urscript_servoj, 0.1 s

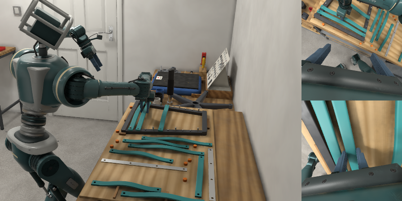R joints 81 23 -91 67 -96 82 9, 567 -139 856, 0 1 -100, 58 -82 0, 25. L joints 112 30 -75 124 -81 78 -122, 340 -8 1143, 31 -40 -86, -68 -73 10, 110. Torso joints 378. Base. Camera -674 -1346 1641, 67 63 -38, 69 -72 3
servoj([1.4089, 0.4037, -1.5888, 1.1622, -1.6721, 1.4320, 0.1527]) # right
rq_move(197) # right
servoj([1.9629, 0.5264, -1.3172, 2.1623, -1.4129, 1.3671, -2.1308]) # left
rq_move(0) # left
set_torso([0.378])
set_base([0.000, 0.000, 0.0000])

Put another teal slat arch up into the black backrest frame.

servoj([1.4078, 0.4035, -1.5896, 1.1619, -1.6727, 1.4305, 0.1528]) # right
rq_move(162) # right
